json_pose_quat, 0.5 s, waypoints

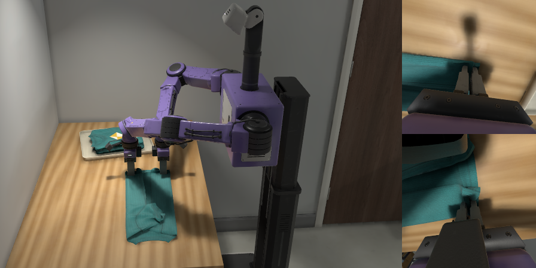R 368 -135 17, 0 0 -100, 1 -100 0, 11. L 504 -133 17, 1 0 -100, 0 -100 0, 10. Base. Camera 418 1572 1069, -11 -88 -46, -99 11 3
{"right": {"position": [0.368, -0.135, 0.017], "rotation": [0.001, -1.000, -0.006, -0.002], "gripper": 0.011}, "left": {"position": [0.504, -0.133, 0.017], "rotation": [0.001, -1.000, 0.001, -0.003], "gripper": 0.010}, "base": [0.000, 0.000, 0.000]}

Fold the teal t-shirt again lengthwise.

{"right": {"position": [0.368, -0.136, 0.015], "rotation": [-0.002, -1.000, -0.004, -0.002], "gripper": 0.008}, "left": {"position": [0.504, -0.134, 0.014], "rotation": [0.002, -1.000, 0.002, -0.001], "gripper": 0.007}}
